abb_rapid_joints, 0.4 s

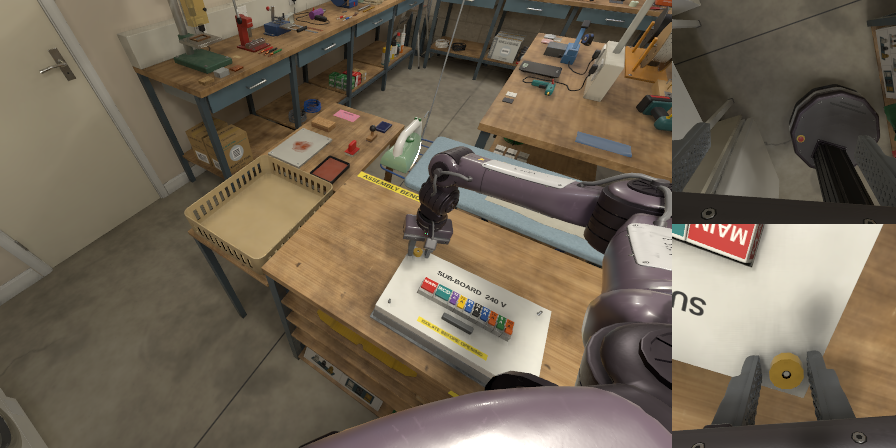R joints 64 61 -82 78 -73 -9 135, 482 -403 949, 0 0 -100, 50 87 0, 34. L joints 4 128 -7 117 -69 32 132, 367 430 1221, 0 0 -100, 22 -98 0, 110. Torso joints 887. Base. Head -21 49. Camera 128 -28 1596, 62 -23 -75, -35 -94 0
T_ROB_R: MoveAbsJ [64.2,61.0,-82.2,78.1,-72.9,-8.9,134.9], vmax, fine, tool0;
T_ROB_R: g_MoveTo 34.1;
T_ROB_L: MoveAbsJ [4.3,127.5,-7.4,117.1,-69.1,31.9,131.8], vmax, fine, tool0;
T_ROB_L: g_MoveTo 110.0;
Set_torso [887.2];
Set_base [0.0,0.0,0.0];
Set_head [-20.6,48.7];

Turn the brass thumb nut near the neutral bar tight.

T_ROB_R: MoveAbsJ [68.4,61.0,-88.5,78.4,-70.6,-6.2,88.9], vmax, fine, tool0;
T_ROB_L: MoveAbsJ [4.2,127.4,-7.4,117.2,-69.0,31.7,131.9], vmax, fine, tool0;
Set_torso [888.7];
Set_base [-0.1,-0.1,0.0];
